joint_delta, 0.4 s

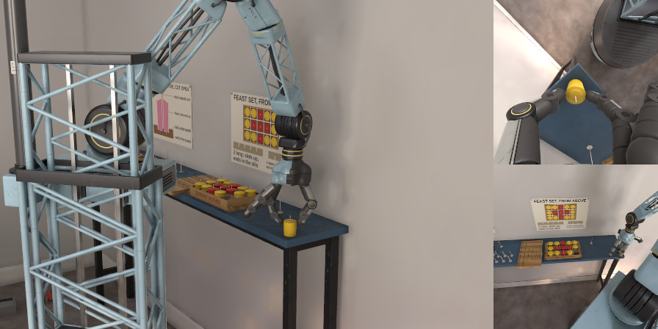R joints 93 35 35 130 -44 28 -117, 280 -426 52, -1 2 -100, -8 100 2, 35, tips 0 -31 176, 30 124 158, 0 28 178, -30 122 158. Torso joints 495. Camera -1497 -778 609, 94 26 -22, 26 -97 0

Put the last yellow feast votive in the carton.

R510490513502512509491484t500508498i500486510m500488497r500487510
